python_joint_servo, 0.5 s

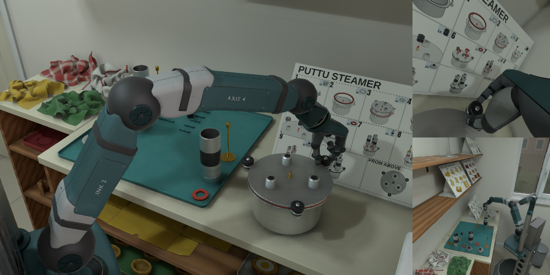R joints 4 25 81 37 0, 700 -28 131, 0 0 -100, 100 -6 0, 17, tips 16 23 125, 15 66 125, 7 44 69. Torso joints 474. Base. Camera 60 -690 781, 35 75 -56, 90 -43 -2
arm.servo_j([0.067, 0.432, 1.416, 0.647, -0.002])
arm.gripper.move(0.017)
arm.move_thumb(0.016, 0.023, 0.125)
arm.move_index(0.015, 0.066, 0.125)
arm.move_middle(0.007, 0.044, 0.069)
torso.move(0.474)
base.move(0.000, 0.000, 0.000)

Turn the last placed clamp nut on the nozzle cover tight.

arm.servo_j([0.067, 0.433, 1.415, 0.648, -0.002])
arm.gripper.move(0.005)
arm.move_thumb(0.000, 0.033, 0.125)
arm.move_index(0.031, 0.057, 0.125)
